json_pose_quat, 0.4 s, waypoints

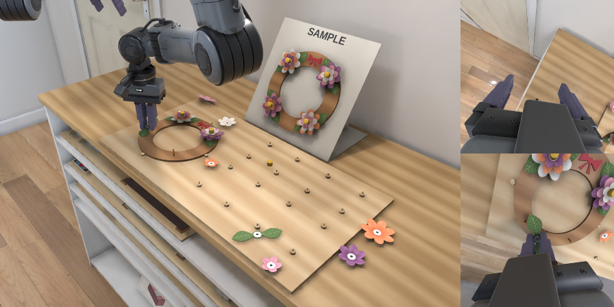R 152 -50 73, 0 0 -100, 32 -95 0, 15. L 507 380 222, 45 0 -89, 0 -100 0, 94. Base. Camera -539 -684 612, 72 40 -57, 49 -87 0
{"right": {"position": [0.152, -0.050, 0.073], "rotation": [0.001, 0.987, 0.162, 0.001], "gripper": 0.015}, "left": {"position": [0.507, 0.380, 0.222], "rotation": [0.000, -0.973, 0.000, -0.232], "gripper": 0.094}, "base": [0.000, 0.000, 0.000]}

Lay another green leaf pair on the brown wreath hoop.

{"right": {"position": [0.169, -0.019, 0.057], "rotation": [0.002, 0.978, 0.210, 0.000], "gripper": 0.012}}
